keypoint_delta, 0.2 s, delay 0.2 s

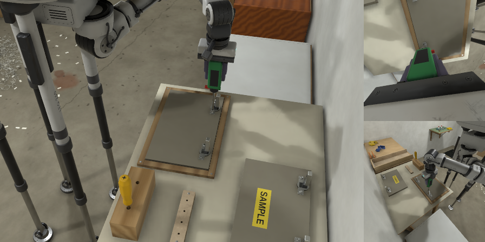R 106 819 1043, 0 100 0, -98 0 20, 42. Base. Camera 999, 0 70 71, 100 0 0

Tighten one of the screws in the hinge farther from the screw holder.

R501514500489499501509499497 B500500500
